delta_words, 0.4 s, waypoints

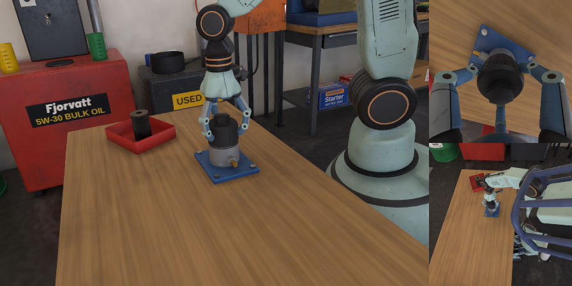R -5 328 743, -1 100 0, 31 0 -95, 69, tips 0 -42 146, 37 21 146, -37 22 146. Base. Camera 427, -3 44 90, 100 8 0

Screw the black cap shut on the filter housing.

R down 1 cw 54 close 16t500521495i473486491m526484491
